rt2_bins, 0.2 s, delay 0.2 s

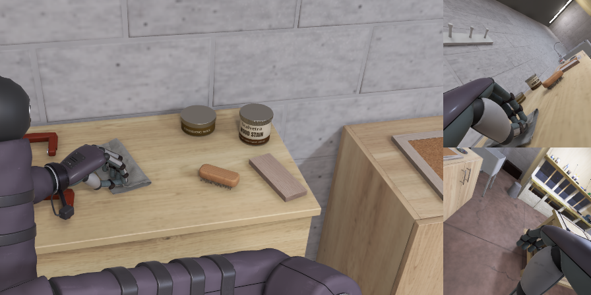R 556 95 1063, 0 0 -100, 100 0 0, 114, tips 15 -24 137, 21 109 141, 4 109 141, -13 110 136, -28 111 118. L 142 693 931, 46 48 -74, -52 -53 -67, 0, tips 14 -39 139, 21 -47 142, 4 -43 141, -13 -43 136, -27 -45 121. Camera 338 -277 1725, 2 81 -58, 100 0 4

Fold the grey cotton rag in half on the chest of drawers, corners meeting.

0 128 128 128 128 128 128 0 128 128 128 128 128 128 128 128 128 128 128 128 128 128 128 128 128 128 128 128 128 240 127 146 131 129 114 130 127 114 131 128 120 128 128 118 128
